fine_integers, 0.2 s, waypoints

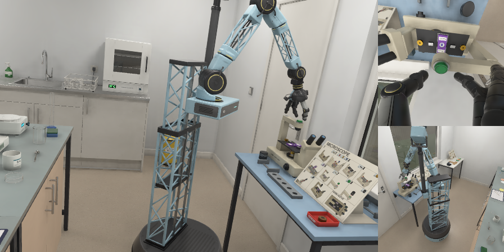R 535 399 345, 26 21 -94, -64 76 -1, 61, tips 0 -43 176, 30 116 164, 0 42 179, -30 115 164. Base. Camera 669 -1648 683, -38 89 -25, 90 43 13
53540,39920,34505,-9665,26446,1589,6124,0,-4260,17586,3034,11586,16436,0,4194,17855,-3034,11546,16437,0,0,0

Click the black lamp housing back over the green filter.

53540,39920,35105,-9552,26495,1556,7790,0,-5206,17586,3034,12312,15866,0,4969,17856,-3034,12379,15804,-4,0,6
